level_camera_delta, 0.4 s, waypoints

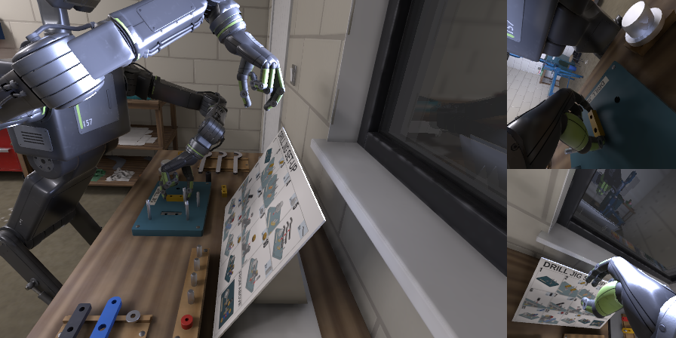R 17 125 602, 0 100 0, 97 0 -22, 29, tips 15 25 124, 24 69 125, 6 69 125, -10 40 66, -21 39 60. L -211 442 724, 2 94 -35, 100 0 6, 35, tips 16 -11 124, 15 -77 125, 6 -45 63, -10 -43 56, -22 -42 51. Base. Camera 478, 2 43 90, 100 -6 0

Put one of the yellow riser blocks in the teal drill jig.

R500500500500500500501t500500500i500500500m500500500r500500500l501499500 L499495500501500500485t502484499i502515497m500500501r500501500l500500500 B500500500
